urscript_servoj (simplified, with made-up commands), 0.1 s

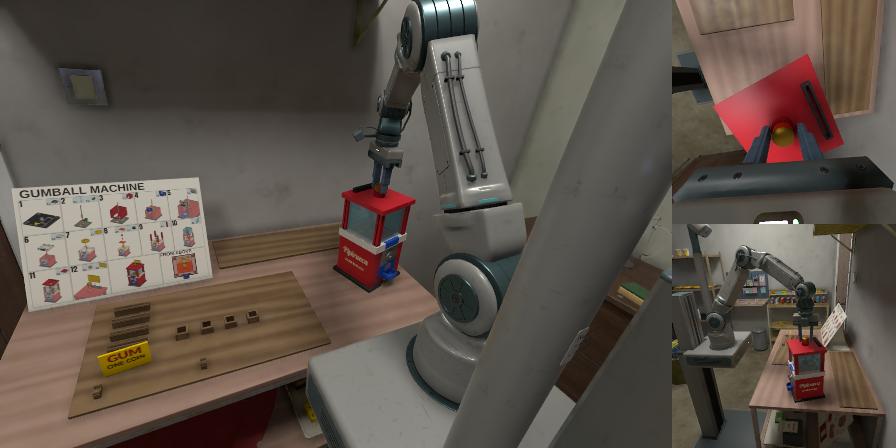R joints -2 29 -27 94 15 60 65, 563 -157 299, 1 0 -100, 100 -8 1, 38. Torso joints 598. Base. Camera -167 377 615, 78 -43 -45, -44 -89 9
servoj([-0.0425, 0.5094, -0.4749, 1.6411, 0.2625, 1.0494, 1.1384])
rq_move(167)
set_torso([0.598])
set_base([0.000, 0.000, 0.0000])

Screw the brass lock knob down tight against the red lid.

servoj([0.0456, 0.4894, -0.3524, 1.6408, 0.1928, 1.0416, 0.6592])
